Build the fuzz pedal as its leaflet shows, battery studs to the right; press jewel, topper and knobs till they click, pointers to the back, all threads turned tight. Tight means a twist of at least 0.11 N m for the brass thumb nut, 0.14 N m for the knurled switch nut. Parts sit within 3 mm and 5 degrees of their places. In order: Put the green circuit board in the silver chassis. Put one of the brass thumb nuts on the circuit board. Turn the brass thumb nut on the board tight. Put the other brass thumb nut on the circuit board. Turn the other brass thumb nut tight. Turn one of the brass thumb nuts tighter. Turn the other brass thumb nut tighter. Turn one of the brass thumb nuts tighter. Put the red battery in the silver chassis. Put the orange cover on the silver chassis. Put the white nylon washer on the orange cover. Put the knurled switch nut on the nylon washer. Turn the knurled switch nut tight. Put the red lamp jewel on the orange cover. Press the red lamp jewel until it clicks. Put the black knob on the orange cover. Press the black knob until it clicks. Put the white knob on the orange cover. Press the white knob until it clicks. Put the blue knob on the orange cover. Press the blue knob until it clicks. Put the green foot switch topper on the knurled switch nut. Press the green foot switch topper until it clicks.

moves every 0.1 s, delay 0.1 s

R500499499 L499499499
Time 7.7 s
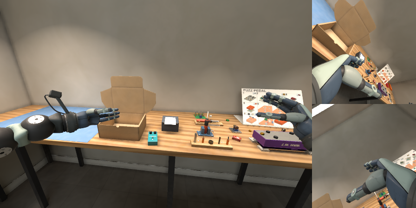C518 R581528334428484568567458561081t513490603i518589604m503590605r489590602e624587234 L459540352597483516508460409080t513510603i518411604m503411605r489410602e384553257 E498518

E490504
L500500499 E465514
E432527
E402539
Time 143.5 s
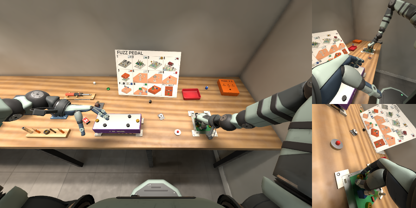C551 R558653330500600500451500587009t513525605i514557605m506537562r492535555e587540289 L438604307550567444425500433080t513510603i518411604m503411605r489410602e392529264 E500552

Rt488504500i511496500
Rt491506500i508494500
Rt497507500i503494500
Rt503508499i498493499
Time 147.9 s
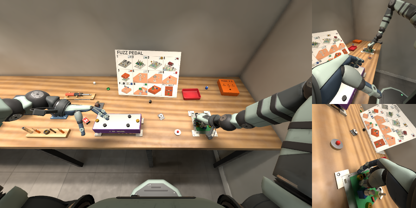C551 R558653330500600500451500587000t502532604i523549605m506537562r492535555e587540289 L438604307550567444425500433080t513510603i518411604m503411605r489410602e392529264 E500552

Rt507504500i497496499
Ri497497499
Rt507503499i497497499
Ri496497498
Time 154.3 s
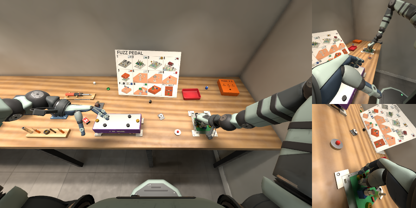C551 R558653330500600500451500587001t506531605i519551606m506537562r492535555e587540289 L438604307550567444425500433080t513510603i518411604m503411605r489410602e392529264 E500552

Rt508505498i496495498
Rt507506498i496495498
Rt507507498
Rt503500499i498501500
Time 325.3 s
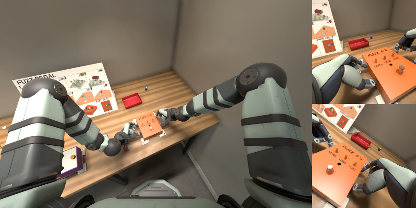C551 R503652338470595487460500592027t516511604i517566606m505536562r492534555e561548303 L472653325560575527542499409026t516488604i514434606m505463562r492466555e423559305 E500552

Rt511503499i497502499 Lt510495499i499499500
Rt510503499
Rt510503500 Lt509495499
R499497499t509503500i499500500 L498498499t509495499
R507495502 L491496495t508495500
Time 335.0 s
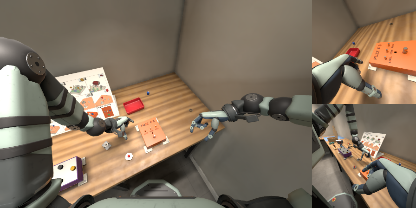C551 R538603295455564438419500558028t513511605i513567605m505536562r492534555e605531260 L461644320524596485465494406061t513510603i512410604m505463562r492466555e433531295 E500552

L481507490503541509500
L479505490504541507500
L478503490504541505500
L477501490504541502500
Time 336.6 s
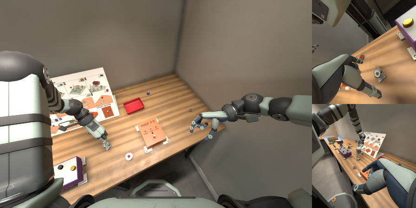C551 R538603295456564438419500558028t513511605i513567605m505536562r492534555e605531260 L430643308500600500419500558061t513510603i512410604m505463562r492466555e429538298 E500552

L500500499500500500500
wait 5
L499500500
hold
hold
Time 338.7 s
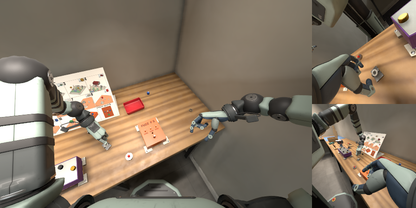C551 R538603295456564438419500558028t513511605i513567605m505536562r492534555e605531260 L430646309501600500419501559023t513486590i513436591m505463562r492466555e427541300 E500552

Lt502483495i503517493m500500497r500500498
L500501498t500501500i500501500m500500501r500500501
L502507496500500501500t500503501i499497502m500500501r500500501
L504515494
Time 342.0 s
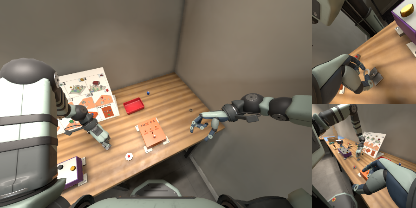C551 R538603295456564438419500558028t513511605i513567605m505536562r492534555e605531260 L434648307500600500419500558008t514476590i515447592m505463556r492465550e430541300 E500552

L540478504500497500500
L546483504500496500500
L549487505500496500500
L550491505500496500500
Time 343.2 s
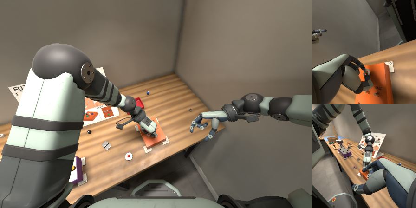C551 R538603295455564438419500558028t513511605i513567605m505536562r492534555e605531260 L493642313500600499410500543008t514476590i515447592m505463556r492465550e456535297 E500552

L512505500
hold
hold
hold
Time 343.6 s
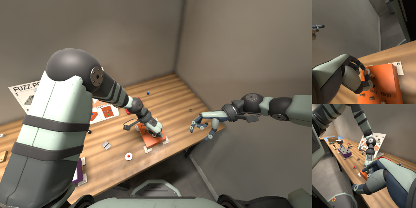C551 R538603295456564438419500558028t513511605i513567605m505536562r492534555e605531260 L496643313499600500409499542008t514476590i515447592m505463556r492465550e458536297 E500552

hold
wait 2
L498499499
hold
hold
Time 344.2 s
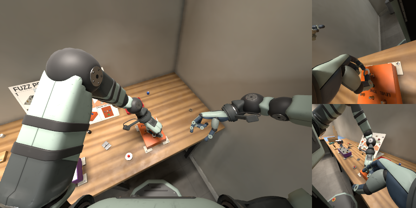C551 R538603295455564438419500558028t513511605i513567605m505536562r492534555e605531260 L496643313499600500409499542008t514476590i515447592m505463556r492465550e458536297 E500552

hold
L499501500499499500500
L499503500
L499505500499500500500
L499505500499500500500
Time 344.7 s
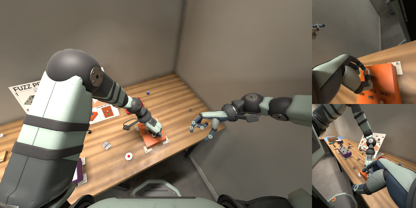C551 R538603295455564438419500558028t513511605i513567605m505536562r492534555e605531260 L496644313499600499409500541008t514476590i515447592m505463556r492465550e458538298 E500552

L499505499498500500500
L499505499
L499504500
L499504499
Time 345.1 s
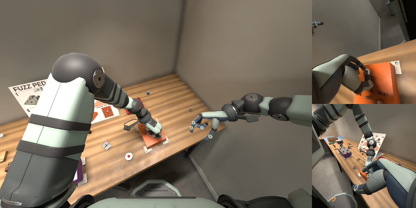C551 R538603295455564438419500558028t513511605i513567605m505536562r492534555e605531260 L496646313499600497409501541008t514476590i515447592m505463556r492465550e458540300 E500552

L499505499
L499505499
L499504499
L499504499
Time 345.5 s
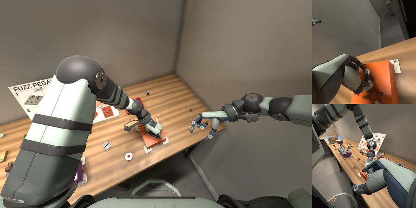C551 R538603295455564438419500558028t513511605i513567605m505536562r492534555e605531260 L496649313499600497409501542008t514476590i515447592m505463556r492465550e458542301 E500552

L499504499
L499504499
L499499499
hold
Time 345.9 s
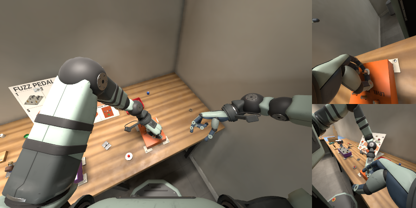C551 R538603295455564438419500558028t513511605i513567605m505536562r492534555e605531260 L496649314499600497409501542008t515476591i515447591m505463556r492465550e458543301 E500552

hold
Li500505498r500500499
hold
hold
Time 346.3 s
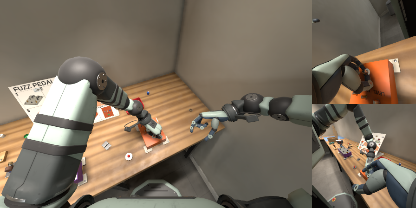C551 R538603295455564438419500558028t513511605i513567605m505536562r492534555e605531260 L496649313499600497409501541008t515476591i515447592m505463556r492465550e458543301 E500552

L499494499
L499488499
L499486498
L499488499t500497499i500503499
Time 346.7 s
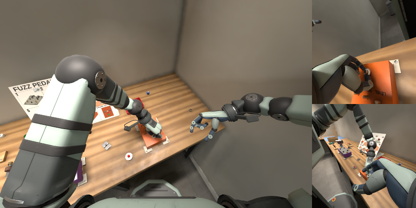C551 R538603295455564438419500558028t513511605i513567605m505536562r492534555e605531260 L496646313499600497409501541005t514475590i515450590m505463556r492465549e458539299 E500552

L499493499
Lt500498501i500501502m500500507r500501506
Lt500497501i500503502
Lt500496501i500504501m500500505
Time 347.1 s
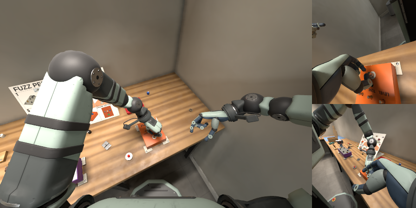C551 R538603295455564438419500558028t513511605i513567605m505536562r492534555e605531260 L496644313499600497409501541001t515472590i515453592m505464561r492466554e458538299 E500552

Lt500496501i501505500r500500502
Lt500496500
Rt500499500i500501501 Lt500496500
Rt500495500i500506501 Lt500496500
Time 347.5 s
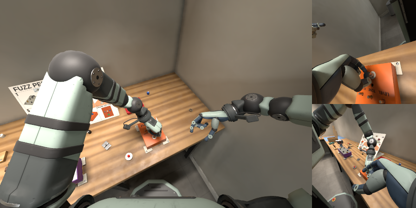C551 R538603295455564438419500558028t513511605i513568605m505536562r492534555e605531260 L496644313499600497409501541000t515468591i516457592m505464562r492466555e457538299 E500552

Rt500487501i500512501 Lt500495500
Rt500484500i500518499 Lt500498498i500503498
Rt500485498i500512498 Lt501497497i501505497m500500498r500500498
Rt500490498i500509498 Li501505497m500500497
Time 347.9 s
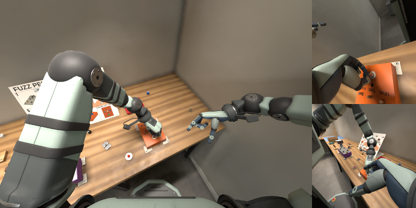C551 R538603295455564438419500558053t513495605i513585605m505536562r492534555e605531260 L496644313499600497409501541000t514466590i516457592m505464562r492466555e457538299 E500552

Lr500500497
Lm500500497
Lm500500497r500500498
R500501502501501499500t500503501i500492501 L499498499t500498499i500502499r500499498
R502505507503504498500t500507501i500488497 L499495499
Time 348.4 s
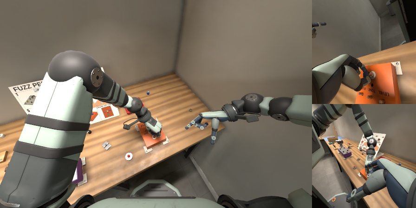C551 R538603295455564438419500558060t513490603i512589604m505536562r492534555e605531260 L496644313499600497409501541000t515466590i517458591m505464557r492466552e457538299 E500552

R504510514505507496500t500509499i500487492 L499492499
R506514521507509494500t500510493i500490488 L499490499
R508517526509511492500t500511488i501491490 L499485499
R509518528509512492500t500510488i501491495 L497477499499499500500
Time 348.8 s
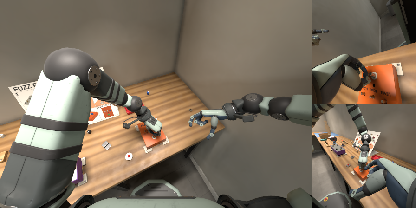C551 R540609304454572449426500567039t513502601i513571595m505536562r492534555e603530262 L496640313499600497409501541000t514467590i516458592m505464557r492465551e457535297 E500552

R508518528508512491500t500510492i500496498 L491472498497496501500t500498499
R508518529509512490500t500507497i500497500 L483471497494491502500i500501499
R507519529508512490500t500503499i500498500 L476474497491487503500t500499499
R507519529507513490500t500503500i500499500 L473477497490486503500
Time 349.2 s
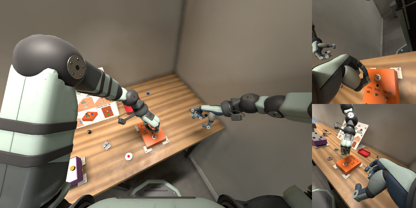C551 R544617317457584467439500579025t513513591i513565591m505536562r492534555e600530267 L491629313498600490405501532000t514467590i516457592m505464557r492465551e450526292 E500552

R508519530507513490500t501507499i501493498r500500499 L472478498490485503500
R508519529507512489500t500500499i500499500r500500501 L473480498489485502500
R507518528507512489500t500499500i500499500r500500501 L473483497489486501500
R507518529506512489500t500499500i500502501 L472484497490486500500
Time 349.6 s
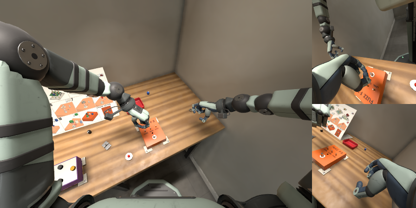C551 R549627331466592483455500589020t513516590i514561591m505536562r492534555e596531275 L479620312498597474400500510000t514467590i516457591m505464557r492465551e438522288 E500552

R507519529505512489500 L472485497490486500500t501498499
R507521530504513488500 L472485496489485500500
R507522530504513488500 L472485497489485499500
R507523529504512488500 L472486497490486498500
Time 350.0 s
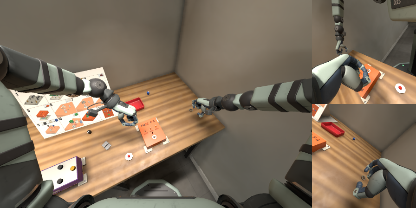C551 R553636345480598494473501596020t513516590i514562591m505536562r492534556e586534286 L468613310506591460401500487000t515467590i516457591m505464557r492465551e426520283 E500552

R507523528503511489500 L472486497490486498500t500498499i500502499
R506520524502510490500 L473486496490486498500
R505517519502508492500 L472487497490485497500
R504512513501506494500 L472489496490485496500
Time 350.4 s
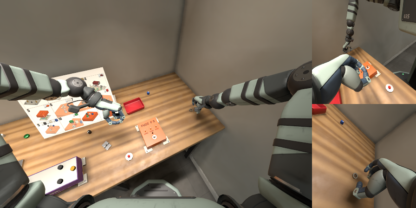C551 R556646357495600499489500599020t513516590i514562592m505536562r492534556e576541295 L456606309519584449406500465000t514467590i516458591m505464557r492465551e413521276 E500552

R502507507501504496500 L473492496491486495500
L473495496491486495500
R501500500 L475498496491487495500
R501499499 L478500496493488496500
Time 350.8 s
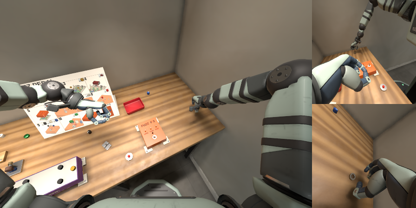C551 R557649360500600500494500600020t513516590i514562592m505536562r492534556e574543297 L444603308538574444417500445000t514467590i516458591m505464557r492465551e400525269 E500552

L482500496494490496500
R501499499 L488500497496493497500
L493499498498496498500
hold
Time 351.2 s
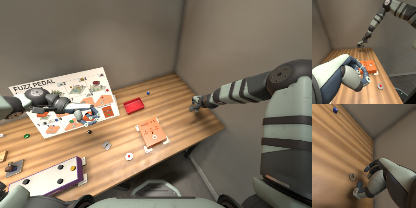C551 R558649360500600500493500600020t513516590i514562592m505536562r492534556e574543297 L438603307549567444425500434000t514467590i516458591m505464557r492465551e394528265 E500552

hold
hold
hold
hold
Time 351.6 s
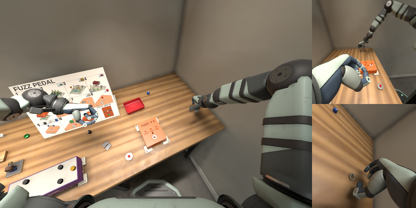C551 R558649360500600500493500600020t513516590i514562592m505536562r492534556e574543297 L437603307550567444425500434000t514467590i516458591m505464557r492465551e394528265 E500552

R501499499 L502500498
hold
L502499499
R501499499
hold
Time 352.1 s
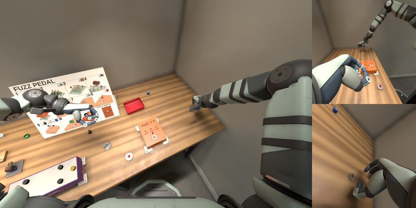C551 R558649360500600500493500600020t513516590i514562592m505536562r492534556e574543297 L438603307550567444425500434000t514467590i516458591m505464557r492465551e394528265 E500552

R500501499t500501500i500499500
R498508501t500502500i500497499r500500499
R496515503499500500500t501508499i501492498m500500498r500500498
R497520503t500501500i500499500m500500501r500500499
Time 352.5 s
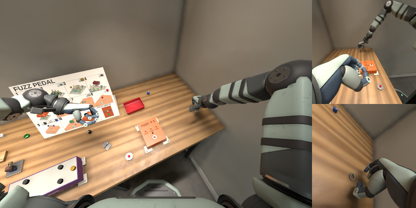C551 R557651361500600500494500600018t514518590i514560591m505536562r492534556e573546299 L438603307550567444425500434000t514467590i516458591m505464557r492465551e394528266 E500552

R498520502i500502501
R499517500r500500501
R500513498
R501506499
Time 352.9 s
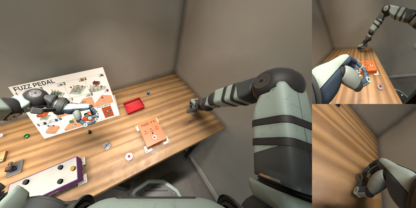C551 R556660362500600499494501600017t513518590i514560591m505536563r492534555e572552302 L438603307550567444425500434000t514467590i516458591m505464557r492465551e394528265 E500552

R501502499
hold
R500499499
hold
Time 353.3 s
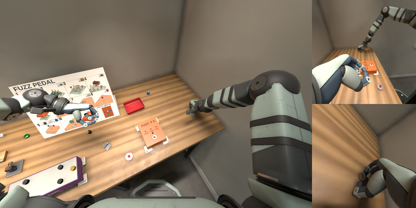C551 R556661362500600499494501600018t513518590i514560591m505536563r492534555e572552302 L438603307550567444425500434000t514467590i516458591m505464557r492465551e394528265 E500552

hold
Rt501503500i500497500
Rt501505500i500495500
hold
Ri500495500
Rt500502500i501495500
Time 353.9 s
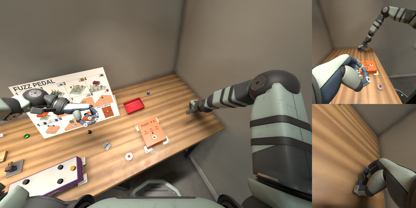C551 R556661362500600499494501600010t514523590i514555592m505536563r492534555e571552302 L438603307550567444425500434000t514467590i516458591m505464557r492465551e394528265 E500552

Rt500502500i501495500
Rt500499500i500499500
Rt500501499i500498498m500501499r500500499
Rt500503499i500497498m500500497r500500497
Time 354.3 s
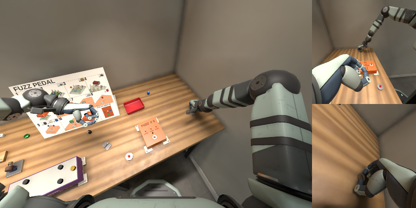C551 R556661362500600499494501600009t514523590i515553592m505536562r492534555e572552302 L438603307550567444425500434000t514467590i516458591m505464557r492465551e394528265 E500552

hold
Rt501504499i501496499m500500497
Rm500500497r500500498
Rt500503499i501495498r500500498
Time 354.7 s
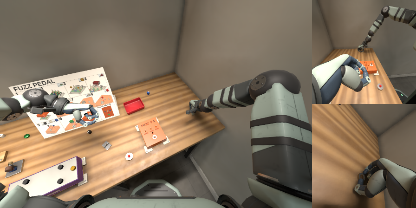C551 R556661362500600499494501600009t515524590i515553592m505536558r492534552e572552302 L438603307550567444425500434000t514467590i516458591m505464557r492465551e394528265 E500552

Rm500500497r500500498
hold
R501499499
R501497499m500501499r500501499
R501493499
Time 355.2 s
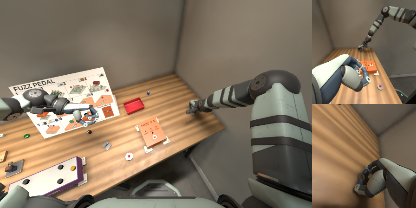C551 R556660362500600499494501600009t515524591i515553592m505536556r492534550e572552302 L438603307550567444425500434000t514467590i516458591m505464557r492465551e394528265 E500552

R501489499t500504498i501495498m500501499r500501498
R501486499
R501482499m500500498r500501498
R501476498
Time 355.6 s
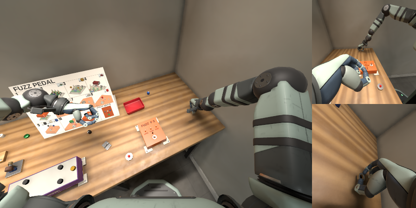C551 R556655362500600499493501600009t515524591i515553592m505538554r492535548e572547300 L438603307550567444425500434000t514467590i516458591m505464557r492465551e394528265 E500552

R500469499
R500468499e505480489
R501470499500499500500e505482489
R501476499
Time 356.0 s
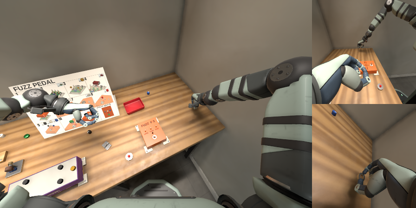C551 R556643362500600500493500600009t515524591i515553592m505537553r492536547e574538295 L438603307550567444425500434000t514467590i516458591m505464557r492465551e394528265 E500552

R501482499
R500489499
hold
hold
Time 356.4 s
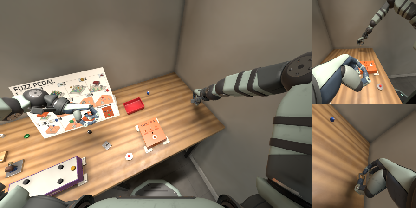C551 R556636362500600499493501600009t515524591i515553592m505537553r492536547e574535293 L438603307550567444425500434000t514467590i516458591m505464557r492465551e394528266 E500552

hold
B498503500
B491510500
B482520500
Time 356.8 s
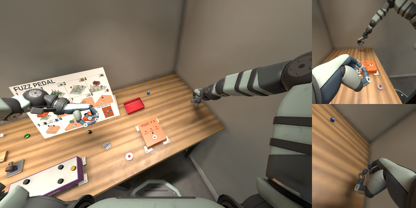C551 R556637361500600499493501600009t515524591i515553592m505537553r492536547e572534291 L437603307549567444425500434000t514467590i516458591m505464557r492465551e393528264 E500552

B473530500
B465538500
B460543500
B459545500
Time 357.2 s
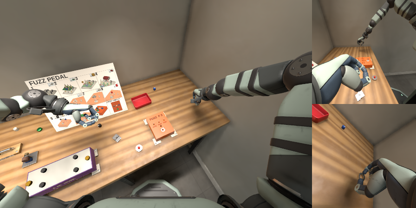C551 R556636361500600500492500600009t515524591i515553592m505537553r492536547e573534292 L437603306550567444425500434000t514467590i516458591m505464557r492465551e394528265 E500552

B461544500
B465539501
B470533501
B478525500
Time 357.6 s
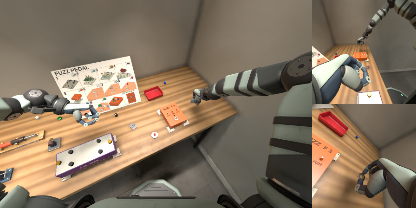C551 R557636362501600500493500600009t515524591i515553592m505537553r492536547e575535294 L438603308550567444425501434000t514467590i516458591m505464557r492465551e395529267 E500552

B486515499
B495506500
B498509500
B498520500
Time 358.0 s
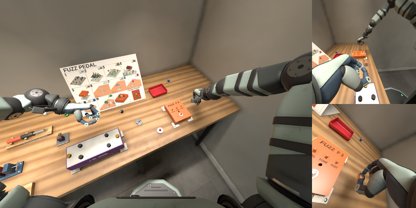C551 R556637362500600499493501600009t515524591i515553592m505537553r492536547e573535293 L438603308549567444425500434000t514467590i516458591m505464557r492465551e394529266 E500552

L496500498 B496533500
B494543500
B492552500
B491556500
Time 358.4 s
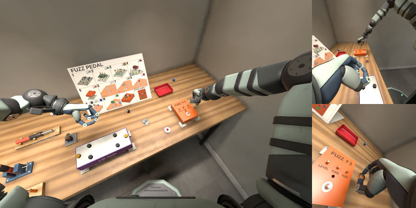C551 R555636362500600500492501600009t515524591i515553592m505537553r492536547e573534293 L437603307550567445425500434000t514467590i516458591m505464557r492465551e393529265 E500552

B492556500
B493554500
Li501501499 B493548500
B494541500
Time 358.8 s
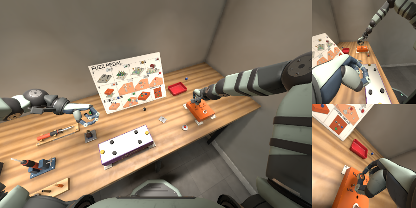C551 R556637362501600499493501600009t515524591i515553592m505537553r492536547e574535293 L438603307550567444425500434000t514467590i516457591m505464557r492465551e395528265 E500552

B496530500
B498518500
R505501500500500501500 Li500502499
hold
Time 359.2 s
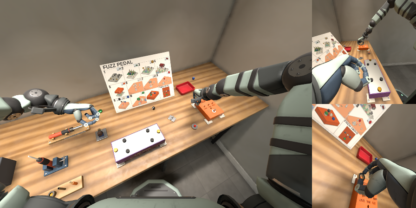C551 R557636362500600500493500600009t515524591i515553592m505537553r492536547e576535293 L439603307550567444425501434000t514467590i517457591m505464557r492465551e396528266 E500552

R503500499
hold
hold
hold
